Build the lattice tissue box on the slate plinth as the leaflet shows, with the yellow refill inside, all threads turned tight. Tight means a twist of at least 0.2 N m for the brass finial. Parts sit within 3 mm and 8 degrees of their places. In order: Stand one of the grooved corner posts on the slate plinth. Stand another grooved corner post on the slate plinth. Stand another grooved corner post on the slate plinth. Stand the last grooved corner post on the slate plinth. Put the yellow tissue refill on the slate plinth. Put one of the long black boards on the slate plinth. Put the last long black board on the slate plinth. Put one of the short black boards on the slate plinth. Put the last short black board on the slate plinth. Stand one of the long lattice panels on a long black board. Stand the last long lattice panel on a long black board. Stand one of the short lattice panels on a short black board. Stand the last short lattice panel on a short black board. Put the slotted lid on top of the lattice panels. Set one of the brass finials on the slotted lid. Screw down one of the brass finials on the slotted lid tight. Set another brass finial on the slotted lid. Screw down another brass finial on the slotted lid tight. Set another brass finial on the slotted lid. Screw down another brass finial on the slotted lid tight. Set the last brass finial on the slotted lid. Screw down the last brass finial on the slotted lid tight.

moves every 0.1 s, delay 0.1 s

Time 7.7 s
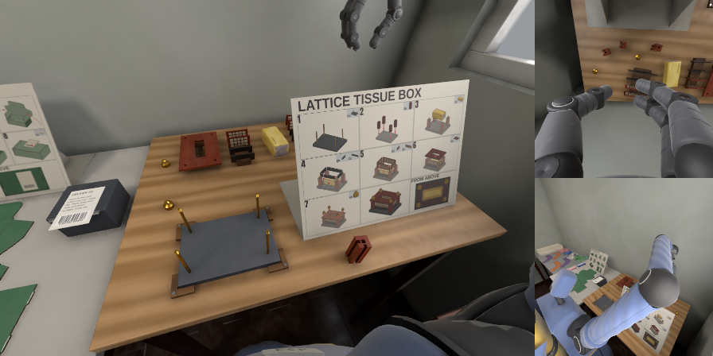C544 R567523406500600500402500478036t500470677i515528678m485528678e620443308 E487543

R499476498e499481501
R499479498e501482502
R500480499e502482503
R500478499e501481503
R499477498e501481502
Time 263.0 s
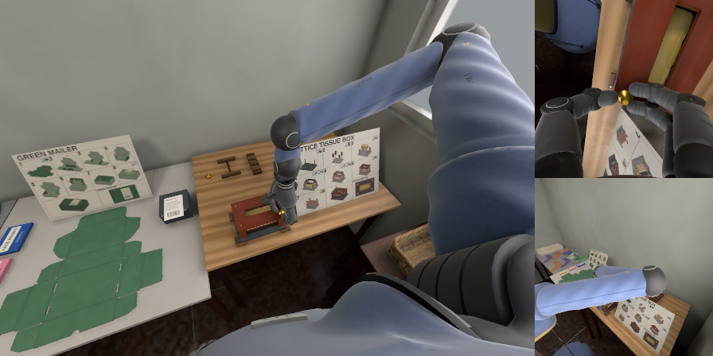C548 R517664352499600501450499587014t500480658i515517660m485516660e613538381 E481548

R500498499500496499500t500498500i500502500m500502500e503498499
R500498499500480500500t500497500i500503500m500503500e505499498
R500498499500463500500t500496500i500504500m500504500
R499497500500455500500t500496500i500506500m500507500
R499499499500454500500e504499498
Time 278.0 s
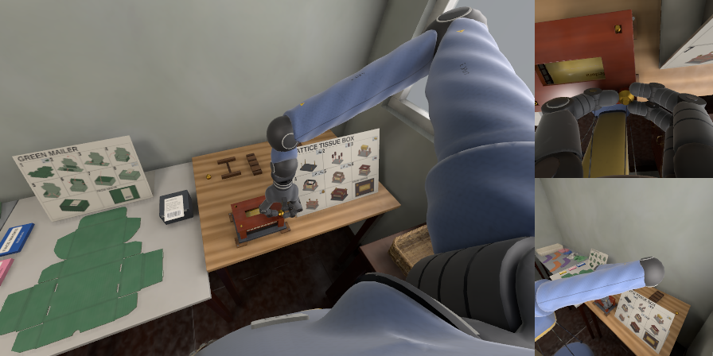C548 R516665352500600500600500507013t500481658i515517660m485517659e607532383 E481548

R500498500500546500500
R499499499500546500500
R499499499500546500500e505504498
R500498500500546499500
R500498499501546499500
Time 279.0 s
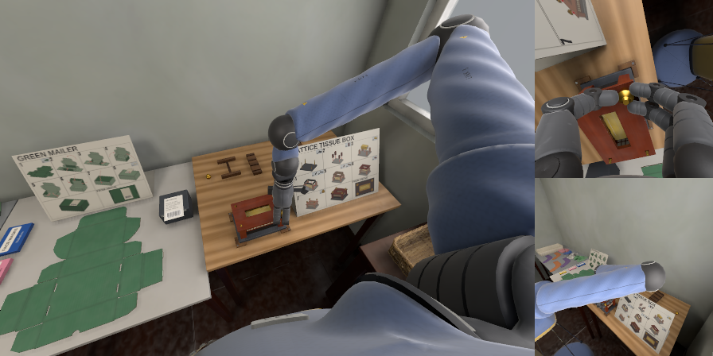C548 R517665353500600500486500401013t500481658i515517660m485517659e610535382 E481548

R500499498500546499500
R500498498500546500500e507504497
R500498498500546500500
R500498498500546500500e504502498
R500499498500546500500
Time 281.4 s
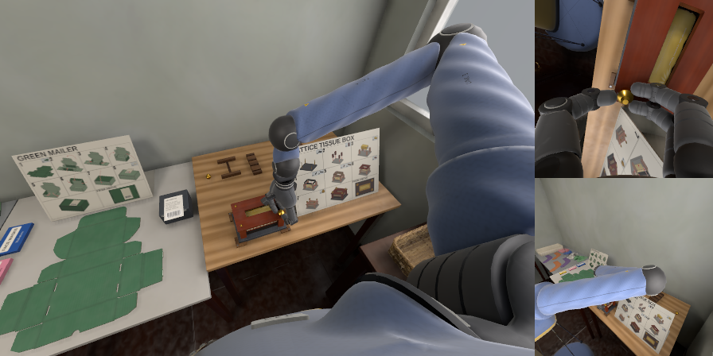C548 R517664352500600500449500586019t500478658i515520660m485519660e611539382 E481548

Rm500502500
hold
hold
R500498498500497500500
R500498499500480500500e502497498
R500498500500463500500
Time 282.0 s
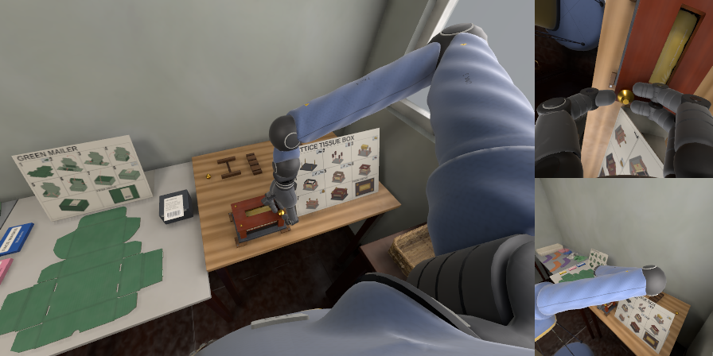C548 R517664352500600500443500582023t500476658i515522660m485522660e612539382 E481548

R499498500500456500500
R499498500500454500500e504500498
R499498500500454500500
R499498500500454500500e501496499
R499498499500454500500
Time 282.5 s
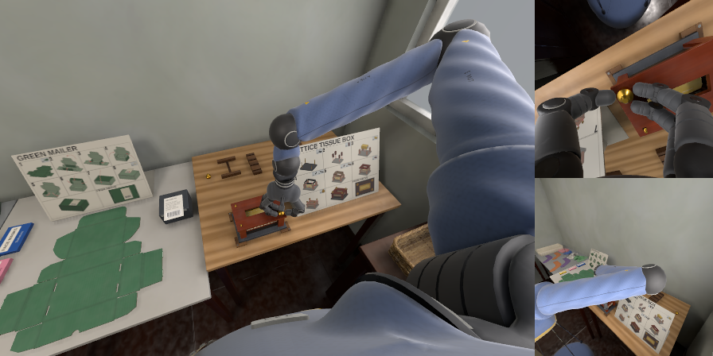C548 R517664353500600500401500511023t500476658i515522660m485522660e612537381 E481548

R499499499501454500500
R499500500501454500500e504501498
R499498500500454500500
R499498499500454500500e501498498
R498498499500454500500
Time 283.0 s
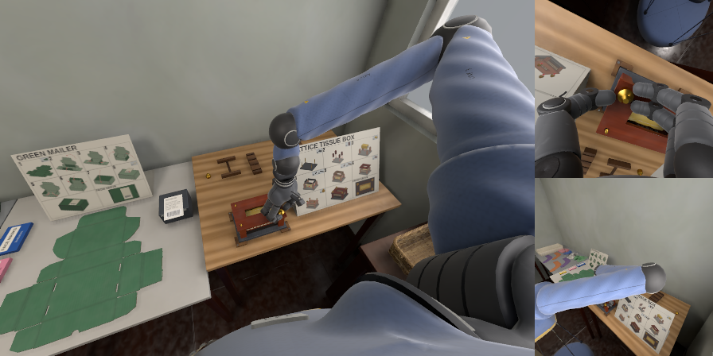C548 R517663353500600500429500429023t500476658i515522660m485522660e611535381 E481548

R497499499500454500500e500498500
R498499499500454500500
R498499499501454500500
R498499498500455500500e501500499
R498498498500455500500
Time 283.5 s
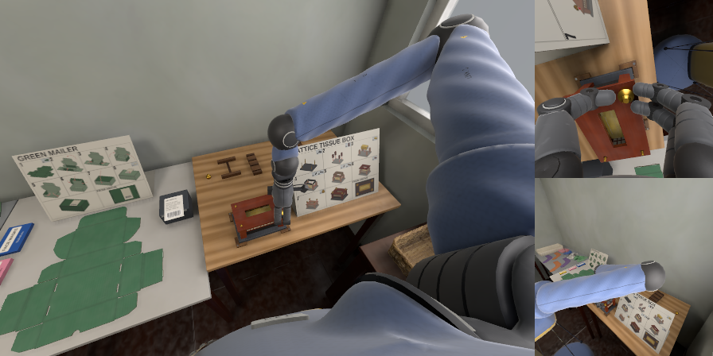C548 R516664353500600500510500401023t500476658i515522660m485522660e610535382 E481548

R499498498500454500500e501497499
R499499498500454500500
R499499498500454500500e502500499
R499499497500454500500
R499498497500454500500e502498499
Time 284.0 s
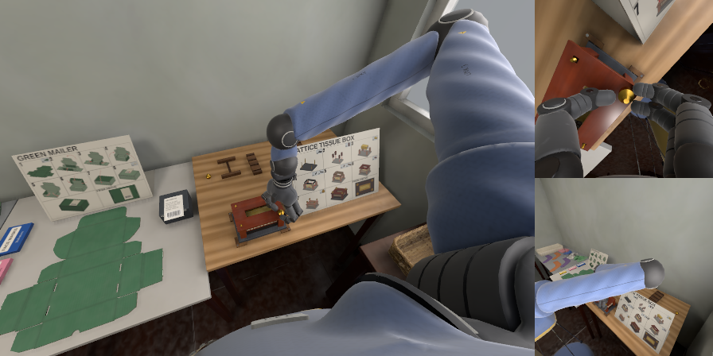C548 R516664353500600500584500445023t500476658i515522660m485522660e608533382 E481548

R499499497500455500500
R499499498500455501500e504498498
R500499498500454501500
R500498498501454500500
R500499497501454500500e503499499
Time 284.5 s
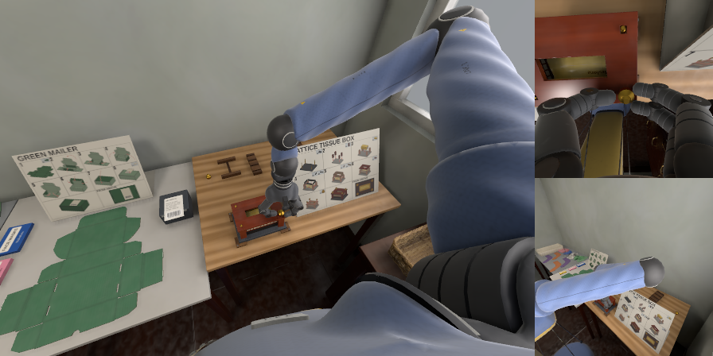C548 R516664352500600500595500530023t500476658i515522660m485522660e607531382 E481548

R500499498500454500500
R501498498500454500500e505499497
R501498498500454500500
R500499498500454500500e504499499
R500499499500455500500
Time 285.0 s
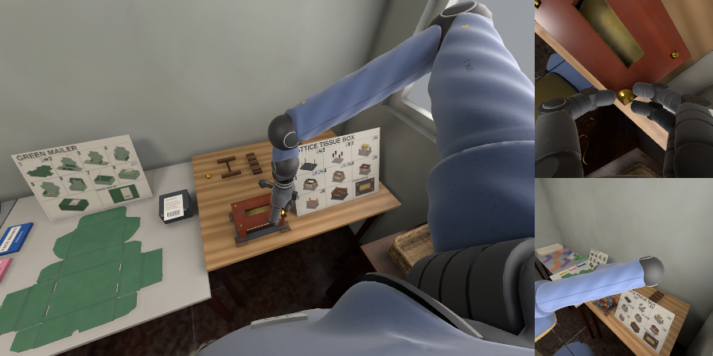C548 R517663352500600500536500593023t500476658i515522660m485522660e607530382 E481548

R500499499500465500500
R500499499500484500500
R500498499
R500499499500500500500
hold
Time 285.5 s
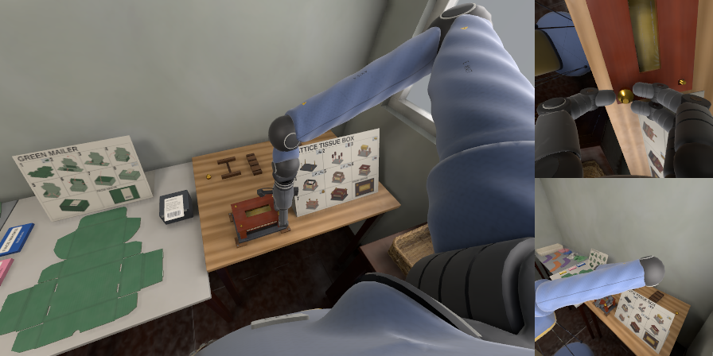C548 R517664352500600500496500600023t500476658i515522660m485522660e608530382 E481548

hold
R499499498t500506500i500495499m500496500
R500500498
R500500498i500495500m500496500
Rt500498500i500501500m500495500
Rt500499500i500499500m500499500
R500500499500503500500t500502498i500497498m500498499
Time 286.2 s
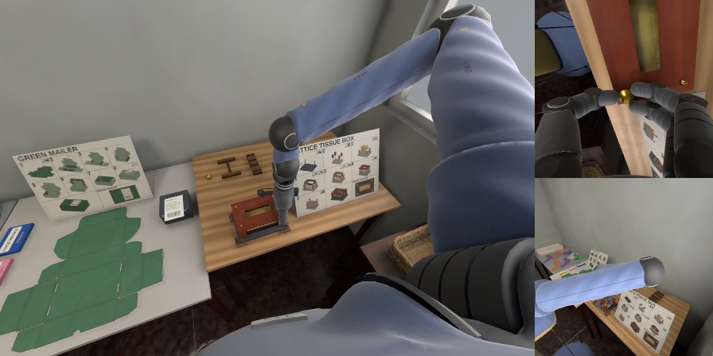C548 R517665352500600500496500600016t500480659i515519660m485518660e608531382 E481548

R499500498500520500500t500505497i500495498m500497498e501500499
R498499498500537499500t500503499i500497499m500499499
R498499498500544499500i500497499m500498499
R499499499501546500500t500503499i500496499e505504498
R499499499501546500500i500496498m500497498
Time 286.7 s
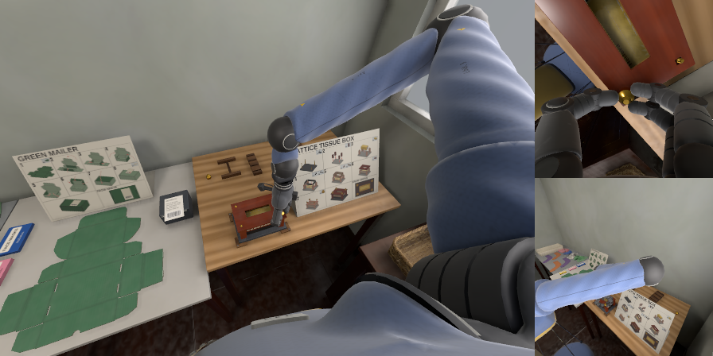C548 R517665352500600500542500591015t500481658i515519660m485518660e607531382 E481548

R499498499500546500500t500504498i500496498m500497498e504503498
R498499499500546500500t500505498i500495498
R499499499500546500500t500506498i500494498m500496499
R499499500500546500500e505503499
R499499500500546500500
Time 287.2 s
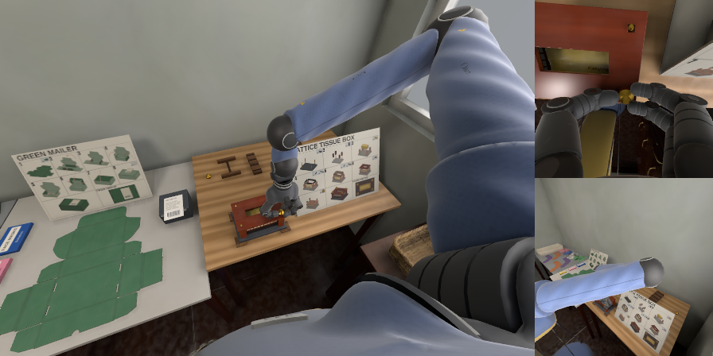C548 R516664352500600500597500525014t500481658i515519660m485516659e608532382 E481548

R499499500501546500500
R500499500501546500500e505503498
R500499500500546500500
R500499499500546500500
R500499499500546500500e506503498
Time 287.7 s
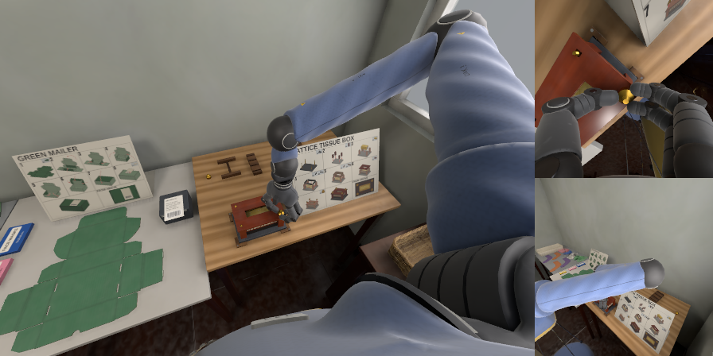C548 R516665353500600500580500440013t500481658i515518660m485516659e608533382 E481548

R501499499500546500500
R501499499500546500500
R501499499500547500500e505504497
R501499499500546500500
R501499499500546500500e504502498
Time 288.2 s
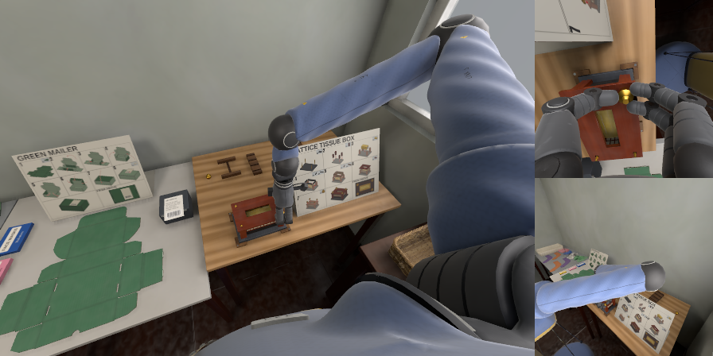C548 R517664353500600500503500400013t500481658i515518660m485516659e610534382 E481548

R501499498500546499500
R501499498500546499500
R501499498500546500500e507505497
R501499497501545500500
R501499497501545500500e505503498
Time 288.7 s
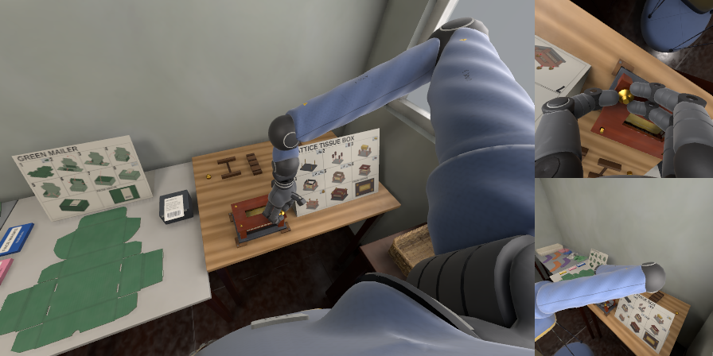C548 R517665353500600500424500435013t500481658i515518660m485516659e611536382 E481548

R500499497500546500500
R500499497500546500500
R500499497500546500500t500505497i500494496m500497499e506504498
R500499497500546500500
R499499497500546500500e502501499
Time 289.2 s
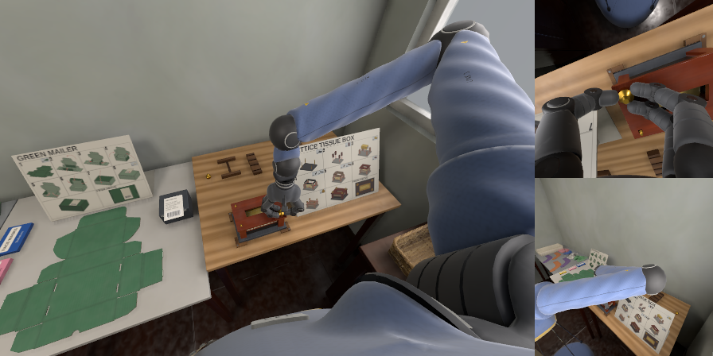C548 R518664352500600500401500517013t500481658i515518660m485516659e612537381 E481548

R499499497500546500500
R499499497500546500500
R499498497500535500500
R499498498500516500500
hold
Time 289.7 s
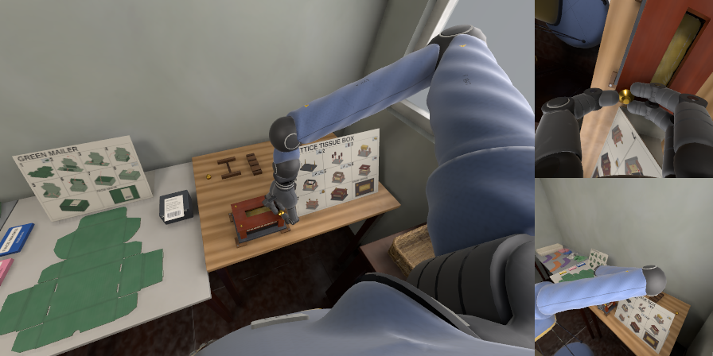C548 R517665352500600500446500584014t500482658i515519660m485516660e612539382 E481548

Rt500504498i500494497m500498499
Rt500503499m500499500
hold
Rt500502499i500496498
Rt500501499i500499499
Rt500499500i500501500m500501500
Rt500498500i500502500m500502500
Rt500497500i500503500m500504500
Rt500497500i500503500
hold
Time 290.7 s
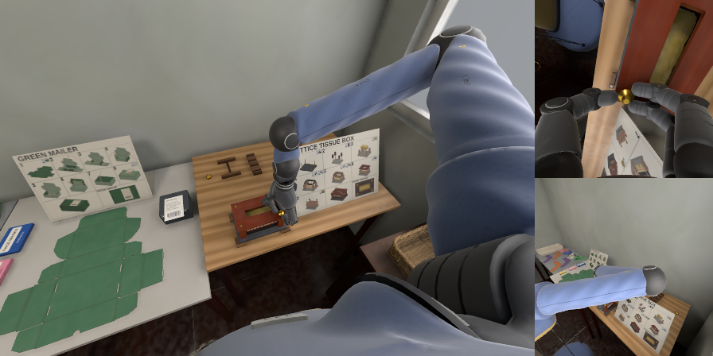C548 R517665352500600500448500586018t500479658i515521660m485519660e612539382 E481548

Ri500501500m500502500
R500499499500497500500t500499500e502497498
R500499499500481500500t500499500
R499498500500463500500m500501500
R499498500500455500500e503500498
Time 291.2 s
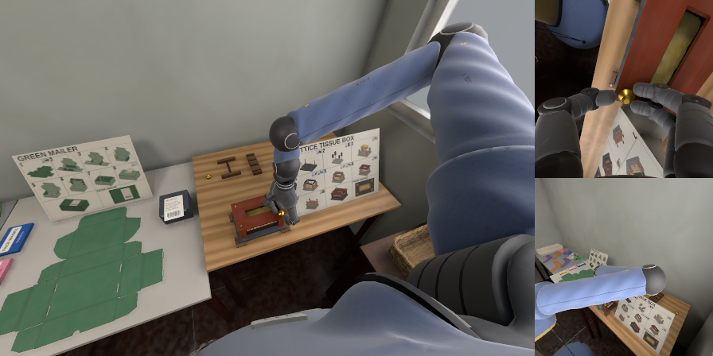C548 R518665352500600500438500578023t500477658i515523660m485522660e612538382 E481548

R499498500501454500500
R499497500501454500500e503496499
R499498500500454500500
R499499500500454500500
R500500499500454500500e502498498
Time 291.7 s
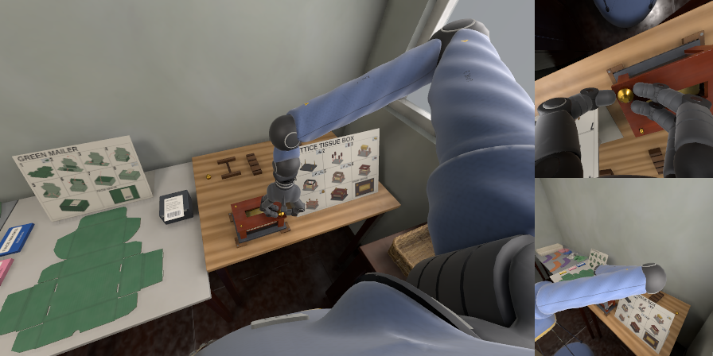C548 R517665353500600500400500502024t500476658i515523660m485522660e611537382 E481548

R499498500500454500500
R498498500500455500500
R498498499500455500500
R499499499500454500500e500497499
R498499499501454500500
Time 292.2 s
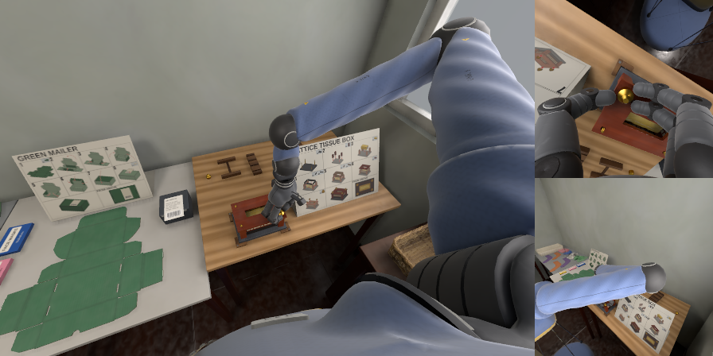C548 R517664353500600500436500424024t500476658i515523660m485522660e611536382 E481548

R497498499501454500500
R498499498500455500500e501499499
R499499498500454500500
R498498498500454500500
R498499498500454500500e501499499
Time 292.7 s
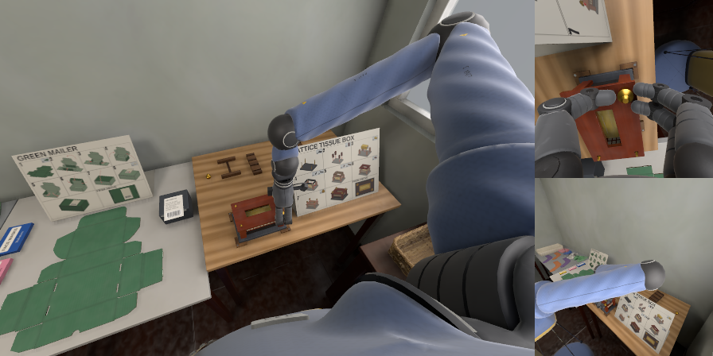C548 R516664353500600500519500402024t500476658i515523660m485522660e609534382 E481548

R499499498500454500500
R499499498500455500500e502498499
R499498497500454500500
R499499497500454500500
R500499498500454500500e503499499
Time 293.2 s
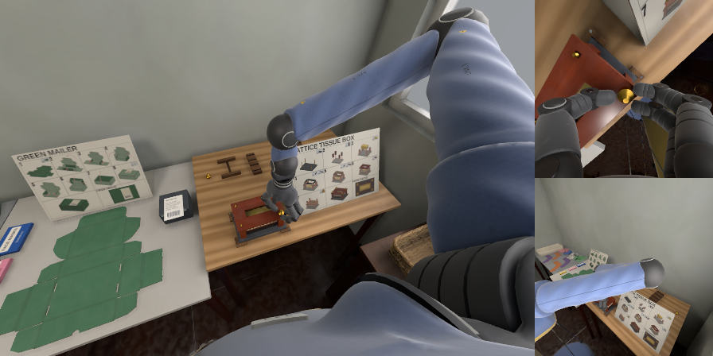C548 R516664352500600500588500453024t500476658i515523660m485522660e608532382 E481548

R500499498500454500500
R499499497500454500500
R500499497500454500500e504499498
R500498498500454500500
R500498498500455500500e505498499
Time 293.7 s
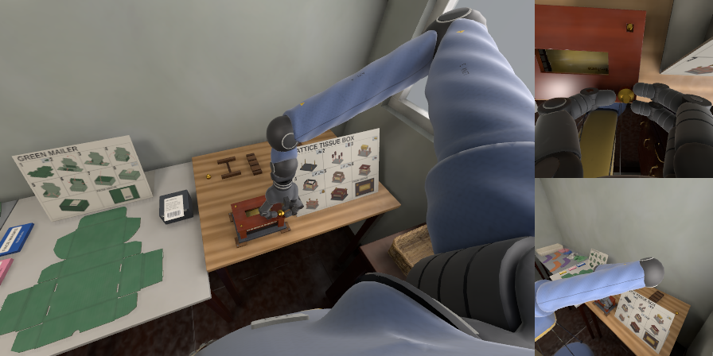C548 R516664352500600500592500539024t500476658i515523660m485522660e607531383 E481548

R500498498500455501500
R501499498500454500500e505499498
R501500499500454500500
R500498499500454500500e505498498
R500498499500465500500
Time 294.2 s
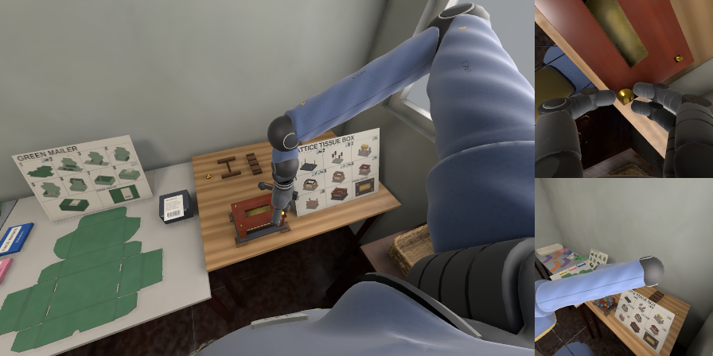C548 R517664352500600500528500596024t500476658i515523660m485522660e607530382 E481548

R500499499500483500500
hold
hold
hold
R499499498t500505500i500495500m500495500
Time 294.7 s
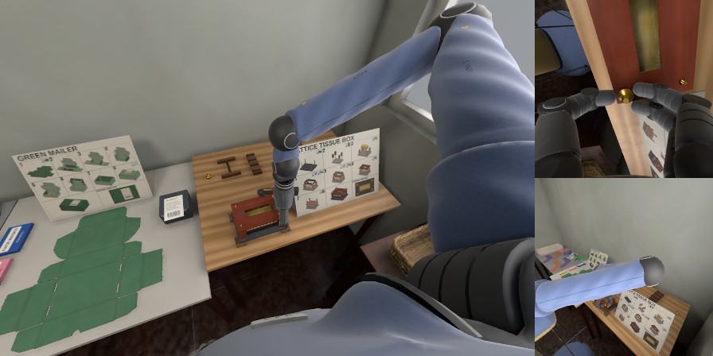C548 R517664352500600500496500600024t500476658i515523660m485522660e608530382 E481548

R499500498
Ri500495500m500495500
Rt500503500i500501500m500495500
Rt500501499i500497499m500498499
R499499498500503500500t500508495i500491496m500493496
R499499499501520500500t500511493i500488494m500490494e504502499
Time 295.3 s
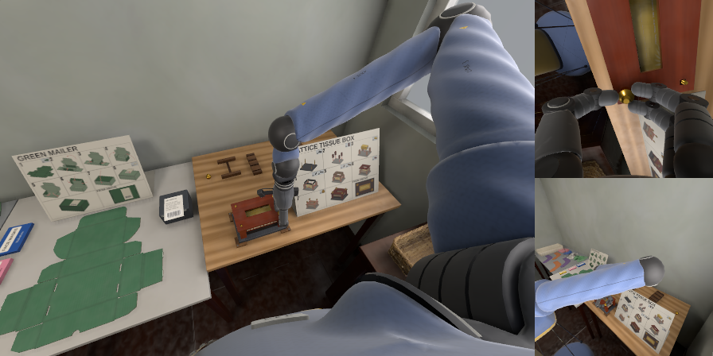C548 R517664352500600500496500600015t500481659i515520661m485517661e607530382 E481548

R498499498501537500500t500512493i500487493m500489494
R498499498500545500500t500513492i500486492m500489494e504503499
R498499499500546500500t500515491i500484491m500488493
R498499499500546500500e504503499
R498499499500546500500t500516491i500482491m500487494
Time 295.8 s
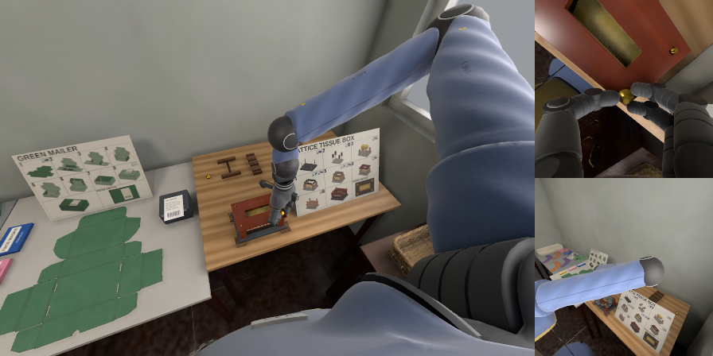C548 R517664352500600501557499582013t500482657i515519660m485516659e607531382 E481548

R498499499500546500500
R499499500500546500500e506504498
R499499500500546500500
R499499500500545500500e506503498
R499499500500545500500
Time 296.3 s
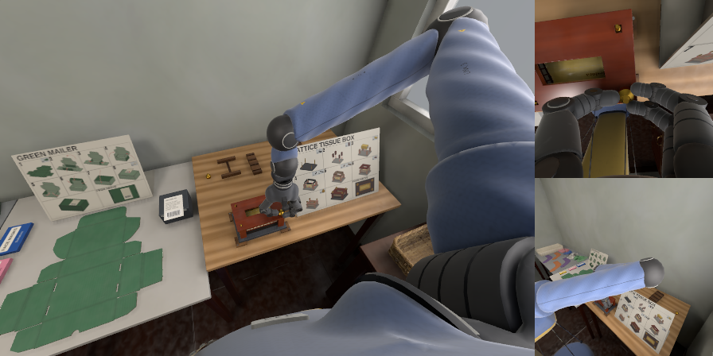C548 R516664352500600500600500507012t500482658i515519661m485515660e607532383 E481548

R500499500500546500500e506503498
R500499500500546500500
R500499500500545500500
R500499500501546500500e507505498
R501499499501546500500e506503498
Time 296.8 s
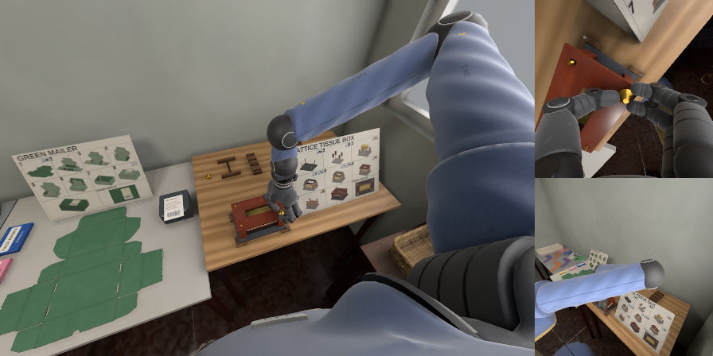C548 R516664353500600500569500427012t500482658i515519661m485515660e609534382 E481548

R501499499500546500500e507501498
R501499499500537500500
R500499499500518500500
hold
hold
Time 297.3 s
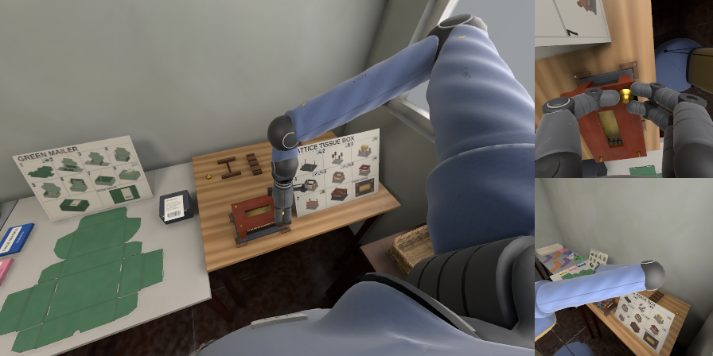C548 R517665353500600500506500400012t500482658i515519661m485515660e609535382 E481548

R501499498501520500500
R501499499501541500500i500482489e507503498
R501499498500547500500
R501499498500547500500
R501499498500547500500e507504497
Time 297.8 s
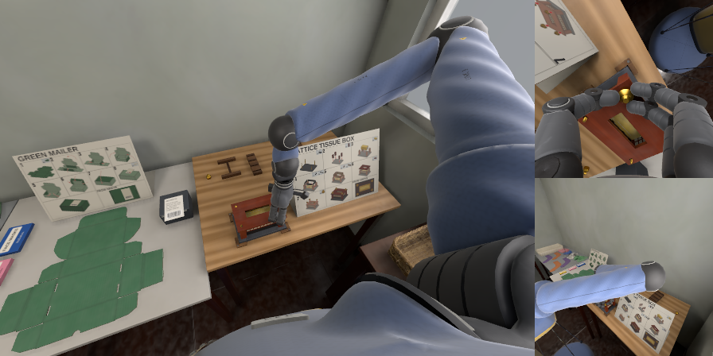C548 R517665353500600500459500409012t500482658i515519661m485515660e610536382 E481548

R501499497500548500500
R501499497500548500500e504502498
R501500497500548500500
R500501498500546500500i500484490m500484491
R499501499500531499500
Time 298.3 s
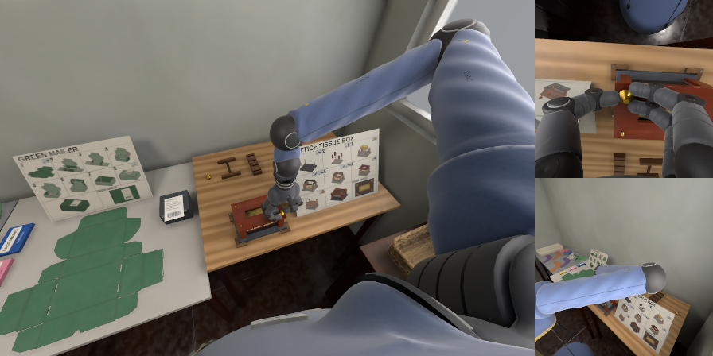C548 R517665353500600500403500476012t500483657i515516660m485518661e612537382 E481548

R499500500500513499500t500515492i500486491m500481490
R499500501500503500500
hold
Rt500513494i500489493m500483491
Rt500506498i500495498m500492497
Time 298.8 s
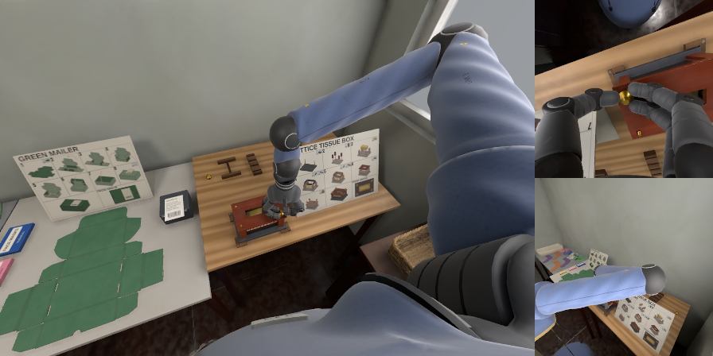C548 R518665352500600500400500504012t500483657i515515660m485520661e612538382 E481548

Rt500499500i500501500m500501500
Rt500498500i500502500m500502500
R499501501t500496500i500504500m500503500
Rt500495500i500505500m500504500
Rt500493501i500508500m500505499
Rt500496501i500507500
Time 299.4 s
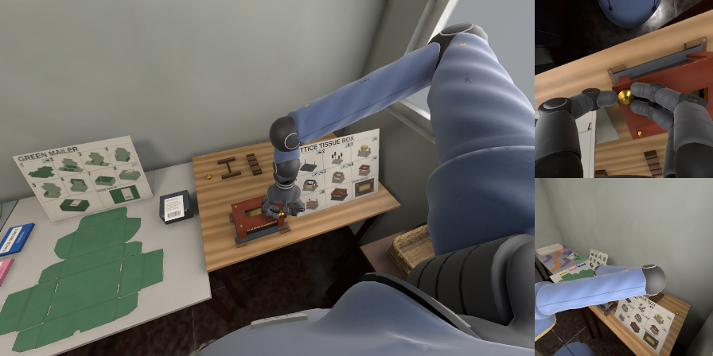C548 R518665353500600500400500505020t500478657i515520660m485522661e612538382 E481548

Ri500506500
Rt500499501i500501500
Rm500501500
Rm500499500
R499498499i500499500
R499493499m500498500
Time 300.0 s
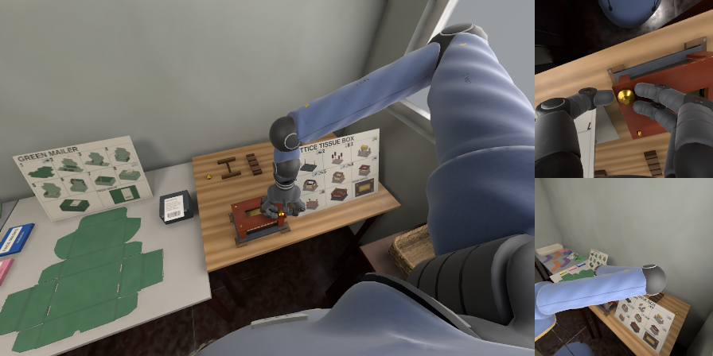C548 R518665353500600500400500504029t500474658i515525660m485526660e612538382 E481548

R499488498e505490497
R499483498
R499481498
R497479501500498500500
R493479505500496500500
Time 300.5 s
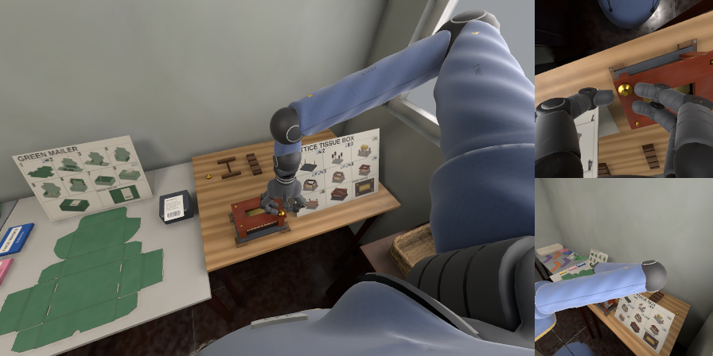C548 R517657353500600500400500504028t500474658i515524660m485524660e612533381 E481548

R482487513500489499500
R470498521500480499500e475496510
R460506529500474500500e467499512
R455509534500471500500e463503513
R453510535500469500500e460505513
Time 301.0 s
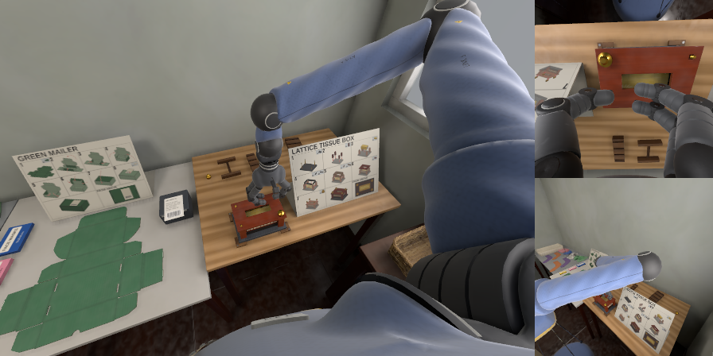C548 R503655364500600500405500470028t500474658i515524660m485524660e602528384 E481548

R453511535501468501500e459504511
R453511536501468501500e458504510
R453510535501468501500e456505508
R452511536501468501500e455504507
R453511535501469501500e454503505
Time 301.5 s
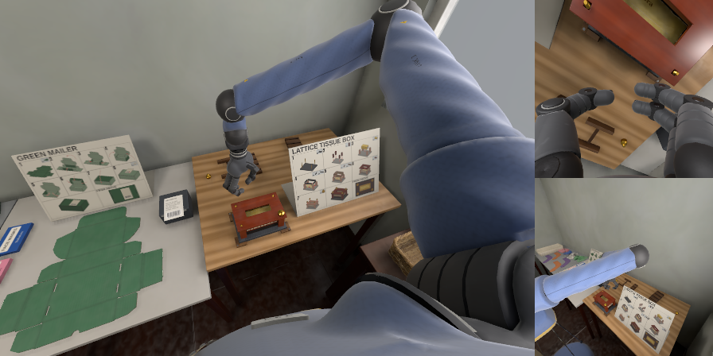C548 R477661384501600499440500420028t500474658i515524660m485524660e576529390 E481548

R453511536502469501500
R453511536502468501500
R453511536501468501500
R453511536501469501500e447504497
R454511535502470501500e445502494
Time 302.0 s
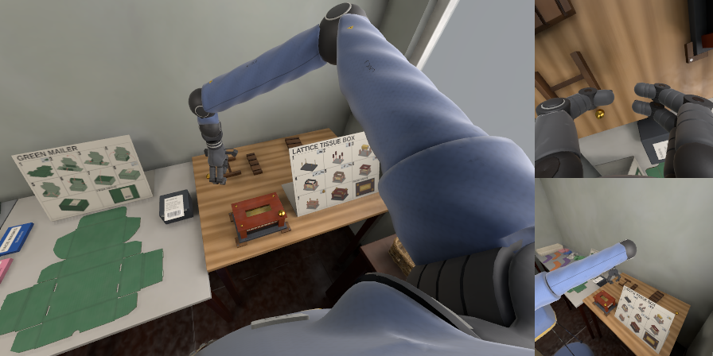C548 R451668404501600499496499400028t500474658i515524660m485524660e548531391 E481548

R455510534502470501500
R462512528502474501500
R472515522502480501500
R483517514502488501500
R493516505501495501500
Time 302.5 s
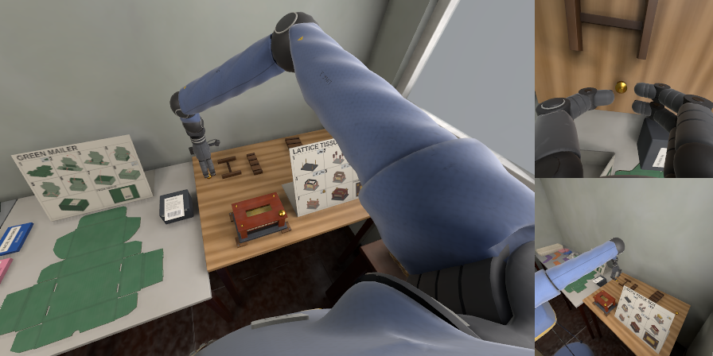C548 R431676420500600499542499409028t500474658i515524660m485524660e522534387 E481548

R499510500
hold
R500499499
hold
hold
hold
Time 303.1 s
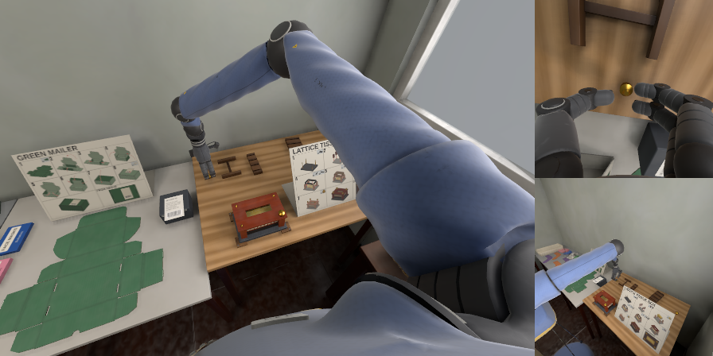C548 R430680421500600500544500410028t500474658i515524660m485524660e519538386 E481548

hold
R499504498
R499510497
R499514497501499499500e495518500
R499514498e498525501
R499512498
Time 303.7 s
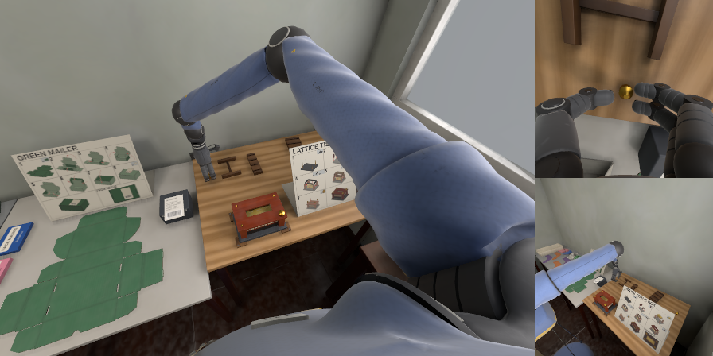C548 R429684421500600500545500411028t500474658i515524660m485524660e518542387 E481548

R500509499
R500504499
hold
hold
R500501499t500504501i500496501m500496501
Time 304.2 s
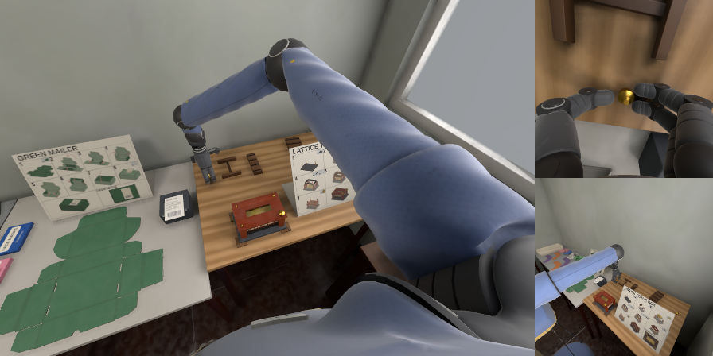C548 R429688421500600501545500411027t500474658i515524660m485524660e518547387 E481548

R500500499
Rt500504500i500495500m500496500
Rt500503500i500495500m500495500
Rt500503500i500495500m500495500
Rt500503500i500495500
